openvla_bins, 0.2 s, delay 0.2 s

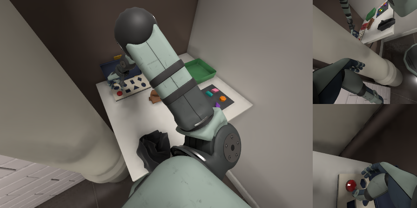R -218 -92 663, 0 59 81, -96 -24 17, 44, tips 12 11 105, 20 68 105, 5 67 105, -9 34 55. L -385 352 222, 0 58 82, -16 81 -57, 81, tips 13 10 103, 18 -89 104, 3 -90 105, -11 -90 102. Base. Head -46 54. Camera 550, 0 -58 -81

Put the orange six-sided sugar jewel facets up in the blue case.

147 124 120 128 131 132 148 128 128 128 128 128 128 128 128 128 128 128 128 128 128 128 128 128 128 255 128 128 128 128 128 128 128 128 128 128 128 128 128 128 128 128 128
